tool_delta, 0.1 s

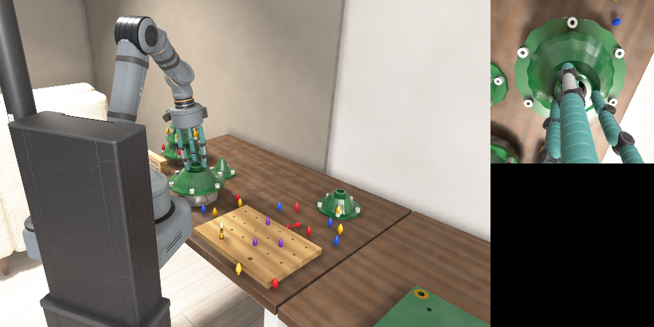R -162 538 1195, 13 99 -4, 18 -7 -98, 50. Base. Camera 664, 1 41 91, 100 -1 0

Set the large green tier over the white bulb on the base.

R500500503500500500491 B500500500
